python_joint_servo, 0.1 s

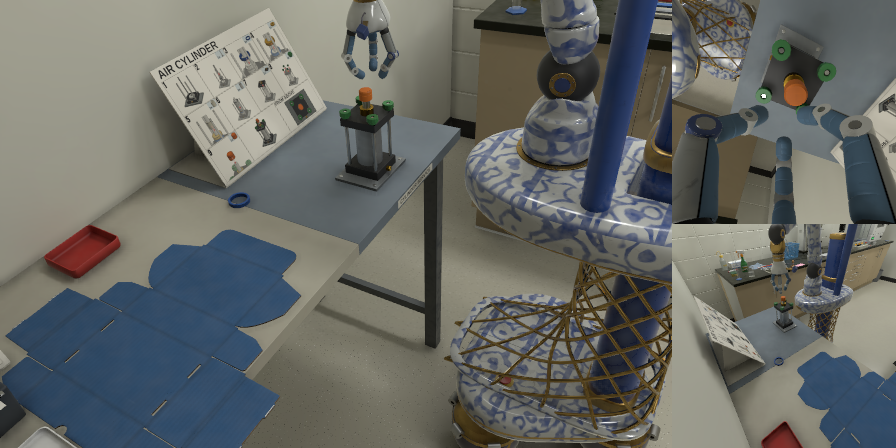R joints -7 7 11 105 -1 69 23, 430 113 1059, -1 0 -100, 100 -8 -1, 33, tips 0 -26 146, 21 12 145, -21 12 145. Torso joints 506. Base. Camera -215 1106 1580, 49 -62 -61, -82 -56 -10
arm.servo_j([-0.116, 0.116, 0.193, 1.836, -0.022, 1.199, 0.398])
arm.gripper.move(0.033)
arm.move_thumb(0.000, -0.026, 0.146)
arm.move_index(0.021, 0.012, 0.145)
arm.move_middle(-0.021, 0.012, 0.145)
torso.move(0.506)
base.move(0.000, 0.000, 0.000)

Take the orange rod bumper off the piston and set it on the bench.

arm.servo_j([-0.152, 0.132, 0.199, 1.814, -0.025, 1.205, 0.597])
arm.gripper.move(0.040)
arm.move_thumb(0.000, -0.028, 0.146)
arm.move_index(0.025, 0.014, 0.146)
arm.move_middle(-0.025, 0.014, 0.146)
